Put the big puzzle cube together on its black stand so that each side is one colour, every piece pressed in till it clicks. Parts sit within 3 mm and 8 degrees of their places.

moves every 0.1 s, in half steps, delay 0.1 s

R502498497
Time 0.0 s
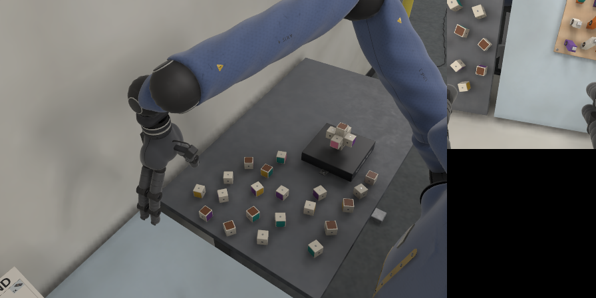C544 R456670397500600500450500413152t500408677i515590678m485590678e562581442

R501494496
R500484497e494490498
R500472497e496474499
R502460497e496464499
R502450497e496460495
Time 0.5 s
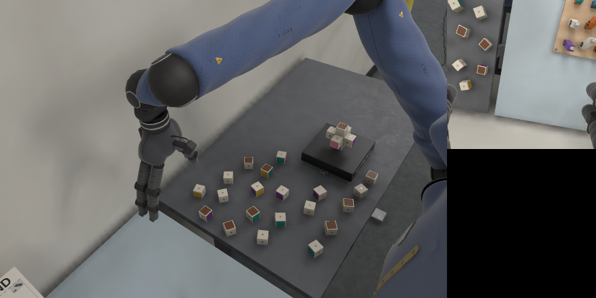C544 R456666397500600500450500413152t500408677i515590678m485590678e562577442

R500446497e498458493
R501452496e496460495
R502460497e496464499
R501460498e496464499
R500458497e496464499
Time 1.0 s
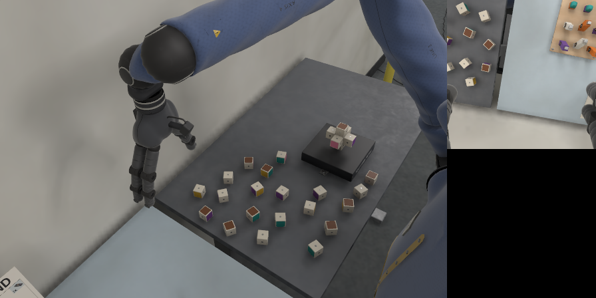C544 R456653397500600500450500413152t500408677i515590678m485590678e563566441

R501460496e494464501
R502458497e496462499
R502458497e496462499
R501458496e494462498
R500458497e494462498
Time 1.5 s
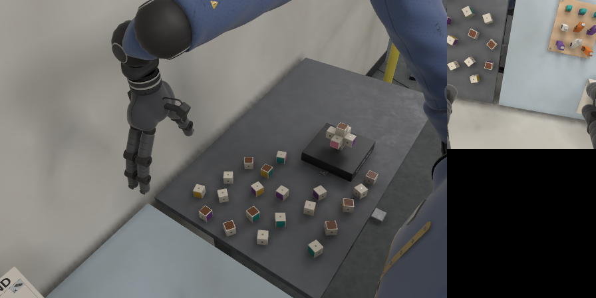C544 R456641397500600500450500413152t500408677i515590678m485590678e563553441

R500458497e494462501
R502462497e493464502
R502470497e492468507
R501482496e491480506
hold
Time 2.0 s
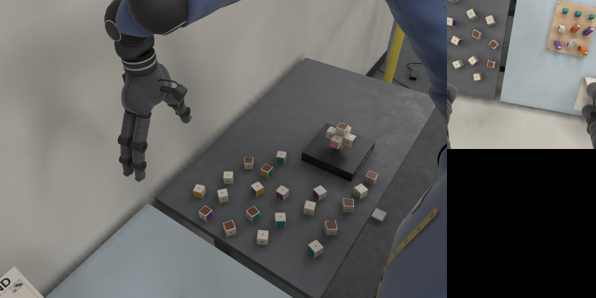C544 R456633397500600500450500413152t500408677i515590678m485590678e563544442

hold
hold
hold
hold
B497502497
B490507489
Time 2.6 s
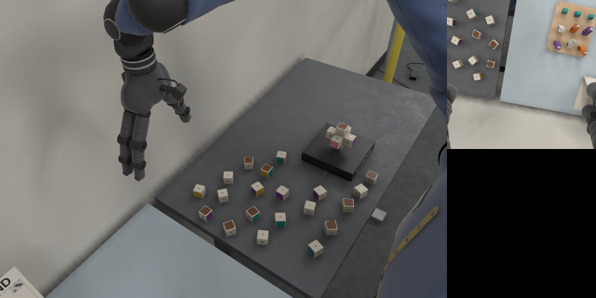C544 R456633397500600500450500413152t500408677i515590678m485590678e562543442

B479515477
B469523465
B462529456
B456534450
B452537446
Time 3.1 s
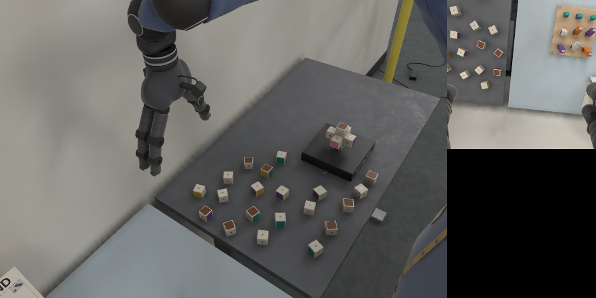C544 R468632399500600500441500419152t500408677i515590678m485590678e578543433

B452537445
B454535448
R499500502 B458531454
B466525462
B475518472
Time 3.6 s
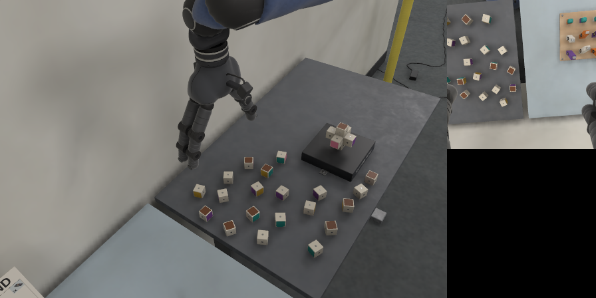C544 R490632399500600500427500432152t500408677i515590678m485590678e604543412

B485511483
hold
hold
hold
hold
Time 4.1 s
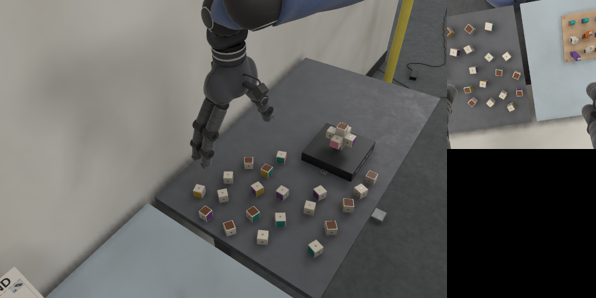C544 R495633400500600500423500436152t500408677i515590678m485590678e611543405

hold
hold
hold
hold
R512502514500496500500t500507500i500493500m500493500
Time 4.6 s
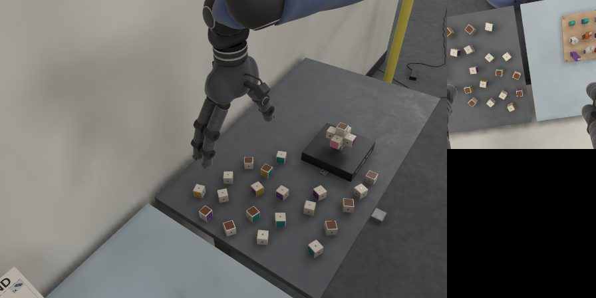C544 R496633399500600500423500436152t500408677i515590678m485590678e611543405

R528506533498490499500t500512500i500488500m500488500
R545518559496480499500t500511500i500489500m500489500
R557532580494472500500t500509499i500490499m500490499
R563546588492468500500t500507499i500489499m500489499e555512567
R563552588492466500500t500506500i500489500m500489500
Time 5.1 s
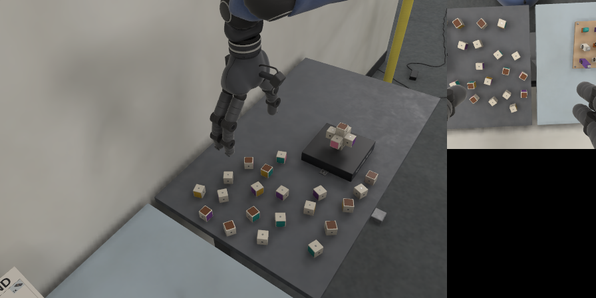C544 R506639414500600496435497424130t500423677i515575678m485575678e623544418

R562554585492466500500t500506500i500488500m500488500
R560556585492466500500t500507500i500494500m500494500
R560558585494466500500t500508500i500495500m500495500e540518548
R562558586493466502500t500508500i500497500m500497500e538520547
R561558583493466502500t500500501i500496500m500496500e537540565
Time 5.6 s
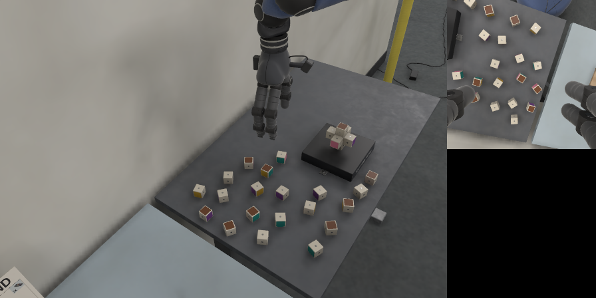C544 R522653436502599489461491408108t500432677i515563678m485563678e634548431

R560560585493466502500t500510501i500488500m500488500e533560583
R560562585491466502500t500503500i500499500m500499500e532570587
R558560584491466503500t500510499i500495500m500495500e529558569
R559560582493466504500t500498499i500506500m500506500e527550556
R559560581494466505500e524552553
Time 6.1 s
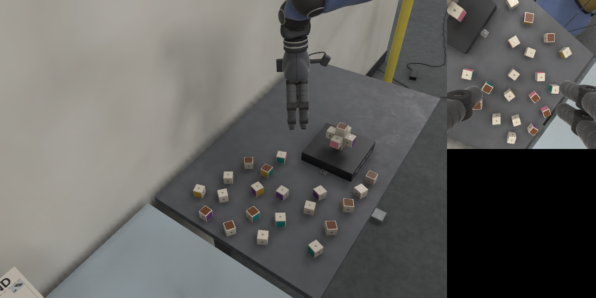C544 R539671460504598481493481402093t500441677i515556678m485556678e645562451

R559562581493466504500e520550546
R558562584493466504500e517556547
R558562584492466506500e514552544
R559564582492466506500
R557560580492468506500e505548533
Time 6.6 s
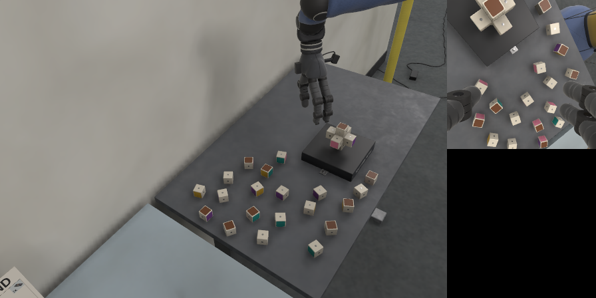C544 R557690487506596474529473408100t500438677i515560678m485560678e653578465

R555558575494470507500e502554534
R542546561496478505500
R528530538498488501500
R512510516500494500500
R504500501
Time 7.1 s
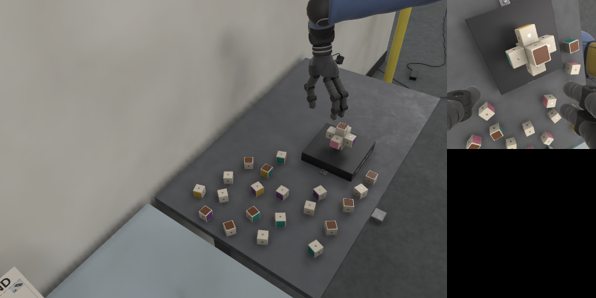C544 R568703503508595469548469418100t500438677i515560678m485560678e654585470

hold
hold
hold
R499498498
R499496496
R498494493
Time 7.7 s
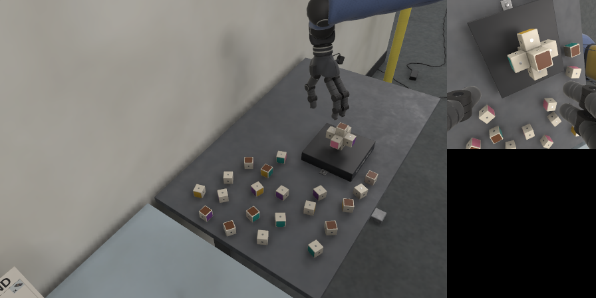C544 R569703503508595470549470418100t500438677i515560678m485560678e653585470

hold
hold
hold
R487496481501498502500t500510500i500492500m500492500
R472496462501492504500t500514500i500488500m500488500
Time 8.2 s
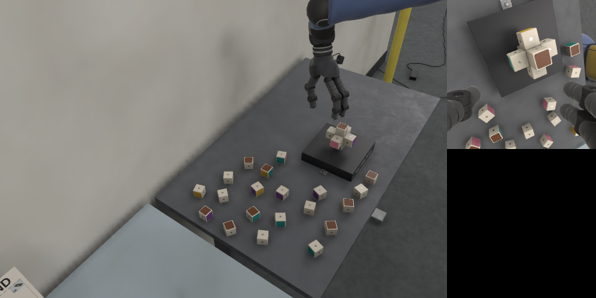C544 R567703502508595470549470418097t500440677i515559678m485559678e654585470

R456500439502482507500i500488500m500488500
R439508417503476509500i500488500m500488500e486522512
R436518408503472509500t500510500i500488500m500488500e483530516
R437524406503470511500t500511500i500488500m500488500e475522507
R438528402505470512500t500512500i500488500m500488500e468514501
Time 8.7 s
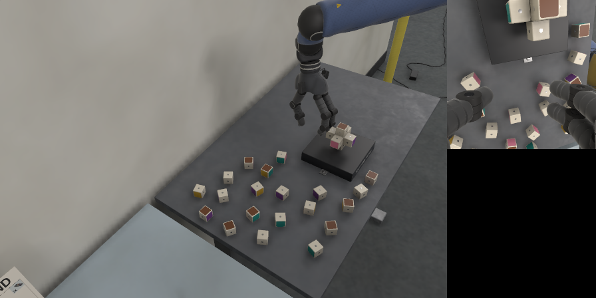C544 R554706483507596474567476429064t500456677i515542678m485542678e651588471

R438528402505470512500t500502500i500498500m500498500e463512499
R438530402503468511500t500512497i500490498m500490498e454514499
R439534404503468511500t500503500i500498500m500498500e451516496
R439536404505468512500t500513497i500490498m500490498e446516492
R439534404505468512500t500499501i500500501m500500501e441514488
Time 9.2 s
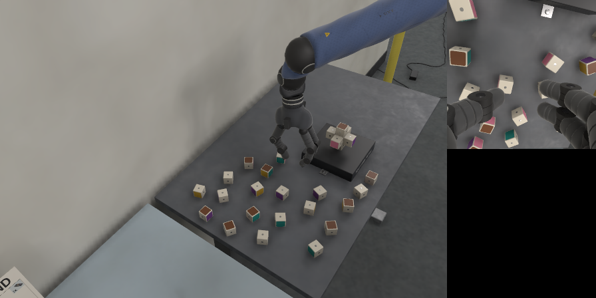C544 R537716457505598480586486452041t500468676i515531677m485531677e639590470

R441534403503470509500t500506499i500494499m500494499e433514486
R441536403503470509500t500495502i500503501m500503501e430516483
R441538405505468510500e425518478
R441540405505468510500e423518473
R441540405506470508500
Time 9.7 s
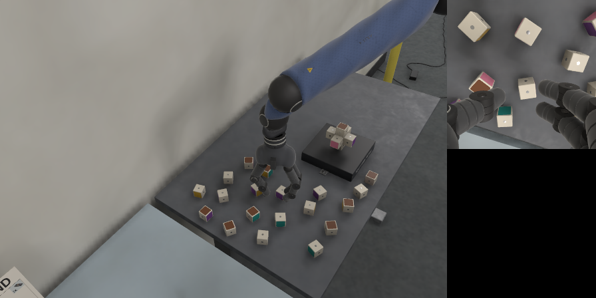C544 R520726432502599486598495480040t500468677i515530678m485530678e620592464

R447538413506472508500
R458530431503480505500
R472520454501488504500
R486508477
hold
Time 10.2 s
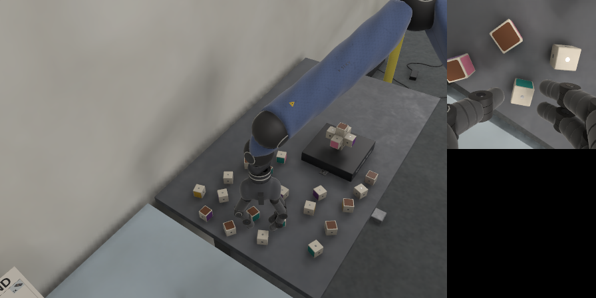C544 R509735414500599489600500499041t500467677i515531678m485531678e602596456

R501498498
hold
R501500498
R504512495
R506526493
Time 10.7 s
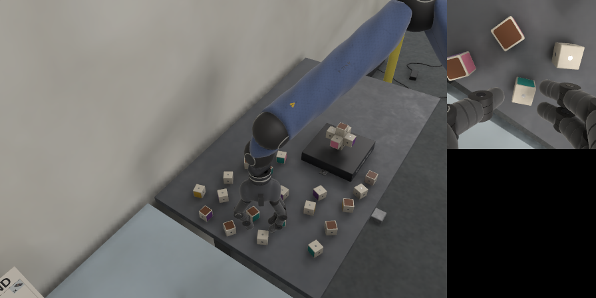C544 R509736413499599489600501499041t500467677i515531678m485531678e601597456

R506534495e485518500
R501534496500498500500t500503500i500497500m500497500e484520499
R499524496t500505499e489520503
R501516498t500503500e493516504
R501506498t500505500i500495500m500495500e495510503
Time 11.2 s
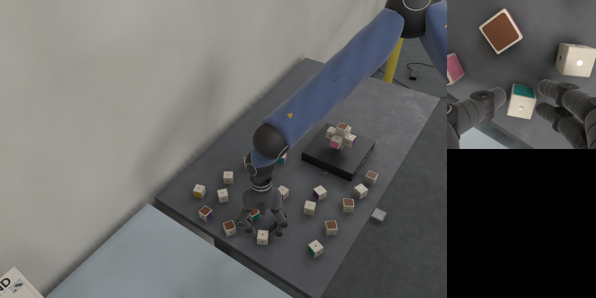C544 R510744413500599489600500499035t500471676i515528678m485528678e599601456

R501502498t500504500e497512503
Rt500505500i500496500m500496500
R501500498t500505500i500495500m500495500
Rt500499500m500501500
Rt500506498i500496499m500495499
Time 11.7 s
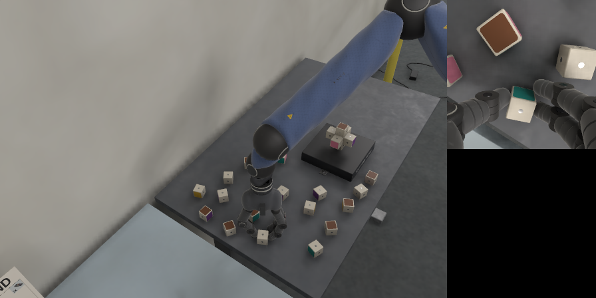C544 R510745413499599489600500499026t500475677i515523678m485524678e599602457

Rt500513495i500492497m500490497
Rt500519493i500489496m500485495
Ri500491496
Rt500516494i500493498m500481494
Rt500514495
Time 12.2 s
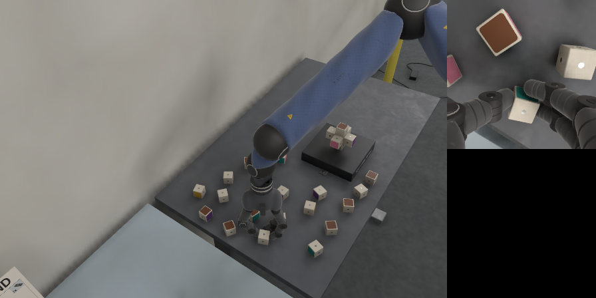C544 R510745413500599489600500499016t500480675i515511674m485526678e599602457

R501498496t500512495i500499500
Rt500511496m500483495
Rt500510497i500502501m500484495
Rt500509497i500503501
Rt500508497
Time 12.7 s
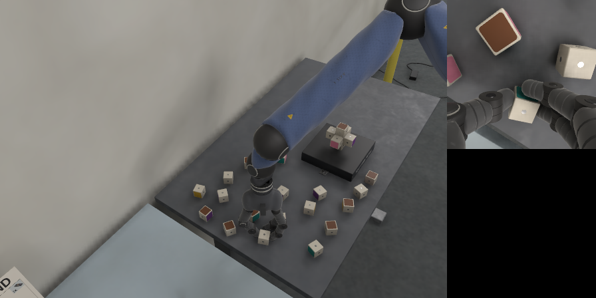C544 R510745413499599489600500499016t500480675i515510674m485526678e599602457

R500492500t500507497i500503501m500486496
R499482504t500507498m500485496
R497466522502494499500
R500450548502484499500t500508497m500484495
R507444573502476499500t500509497
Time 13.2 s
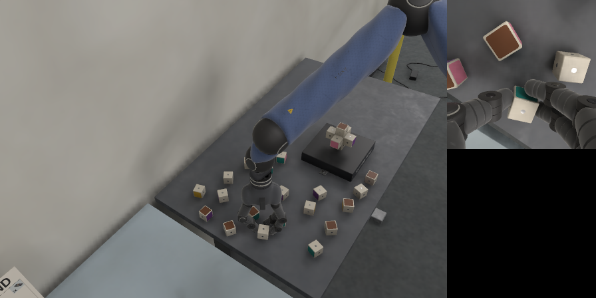C544 R510739419501599490600500505018t500479676i515513675m485526678e601597456

R520452594502470499500e534458498
R529462605502468499500e538470505
R535470605502466499500e543496523
R541476606502466499500t500508498m500486496e547518537
R546482604503466497500i500501501e545520537
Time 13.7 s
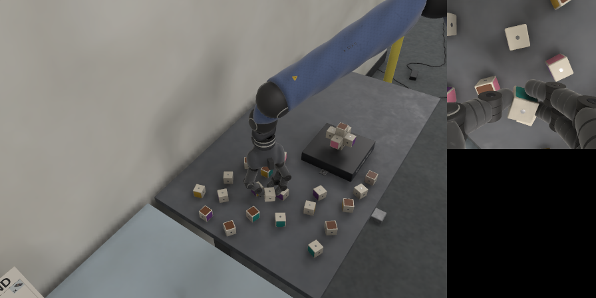C544 R517729444504600492595499532018t500479676i515513675m485526678e611591458

R548486604503466497500t500507498e543526536
R549486602503466497500m500488497e542528535
R553490602503468497500t500506498i500501501m500489497e539524530
R555492600503468497500t500505498i500502500e534512521
R560496598501466496500t500504498i500502500m500490497e537522524
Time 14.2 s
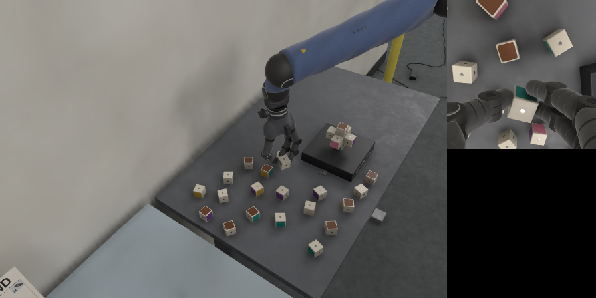C544 R532727476508600495578497562019t500478677i515515676m485525679e627597470

R563498596501466496500i500502500e535518521
R568504594502466494500m500489497e529506513
R572504588502466494500t500508498i500498500m500487496e527498508
R578512576501468496500t500510497i500497499m500486496e538504513
R585518559501470496500t500511496i500496499e555524525
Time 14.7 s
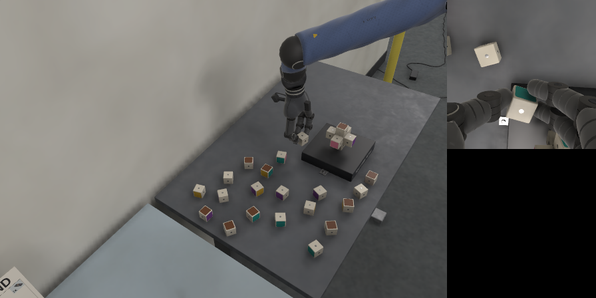C544 R550728500512599498557495582020t500478676i515516676m485524678e636598473

R580522539501474496500t500510497i500498500m500488496e555530527
R561520514501482496500t500508497i500501500
R535512500t500507498m500489497
R512502495502498499500t500505499i500502501m500489497
R501498496i500502501m500490497
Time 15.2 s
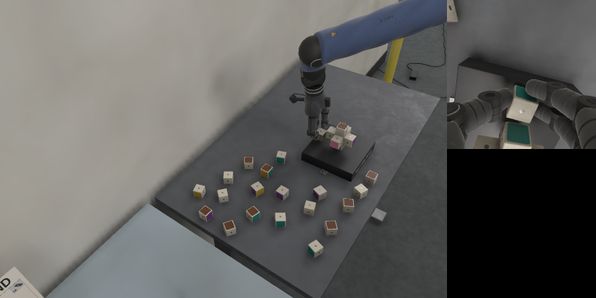C544 R566733507514599500542494591019t500478677i515515676m485525679e649601478

Rt500505498
Rt500505498i500501500
R502500499498498501500t500504498i500502500m500492497
R504506499492492506500
R505508497492492506500t500506498i500501500m500490497
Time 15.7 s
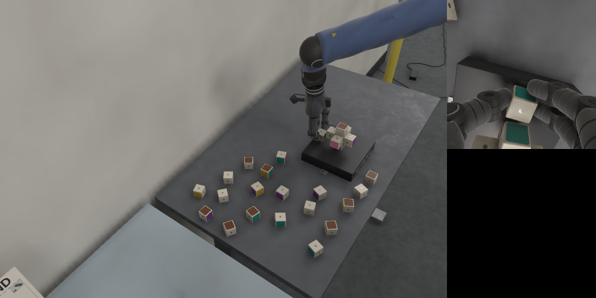C544 R566734507514599499540495591021t500477677i515517676m485524678e650601478

R506504495t500509497i500497499m500488496
R507498490t500512496i500495499m500486496
R512496487
R518496482i500497499
R522496482t500509497i500499500m500487496
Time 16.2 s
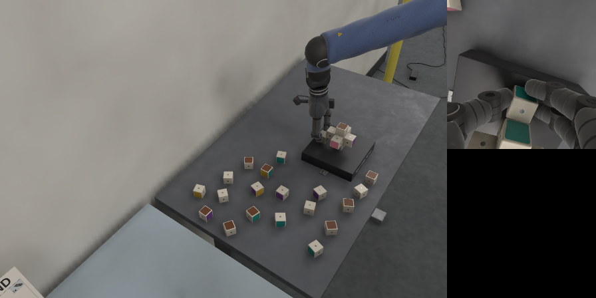C544 R568735505512599497538498592018t500479676i515513675m485525678e654602479

R523496480t500507497i500501500m500488496
R523496478t500506498i500503501m500489497
R521496479t500505499
R520496483
R518498482498500499500m500488496
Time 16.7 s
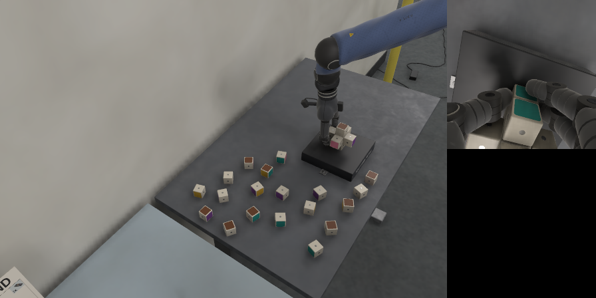C544 R574735501511599497538498592019t500478677i515515676m485525679e661602480

R515498484m500490497
R515498486t500504499i500501500
Rt500505498m500491498
R514500488
Rt500504498
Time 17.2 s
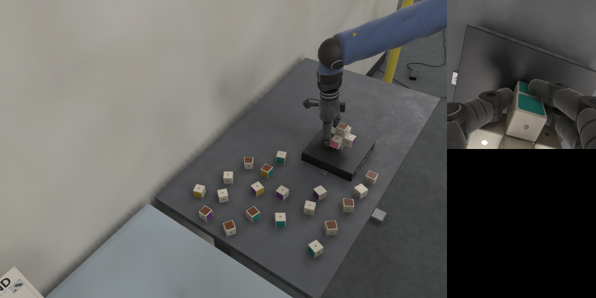C544 R575735500510599497537499593020t500480676i515518677m485527679e664601480

hold
R508498494t500502499m500495499
R499498502t500500501m500499500
R494498507t500499500i500502500m500502500
R494498505t500498500i500504500m500503500
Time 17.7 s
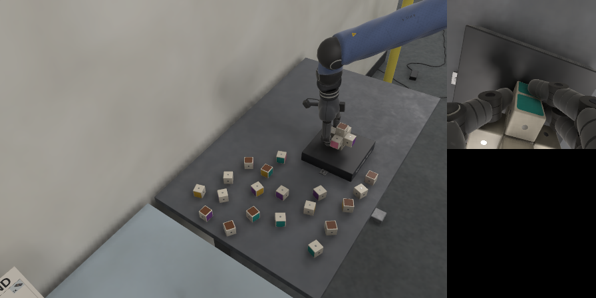C544 R575735500511599497537499593022t500478677i515517676m485527679e663602480

R492498506t500497499i500506500m500505500
R487496509t500493500i500508501m500506500
R481480513502506501500t500492499i500508501m500501499e478494496
R478454518502514501500t500494500i500506501m500499499
R483422516504528501500t500499500i500503501m500497499
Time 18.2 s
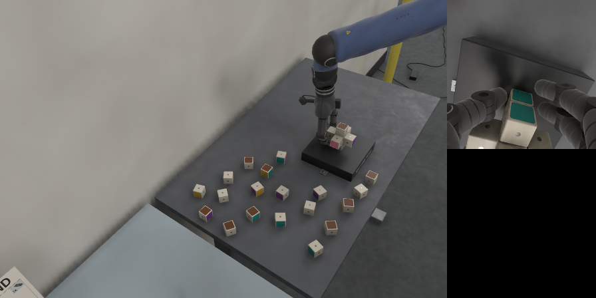C544 R571730504511599496543499590038t500469676i515527677m485531679e659600479

R494394507505546504500
R511378491505558504500i500501501m500498500
R527380473503562503500e557462484
R540392451502564501500m500499500
R552406432502564501500
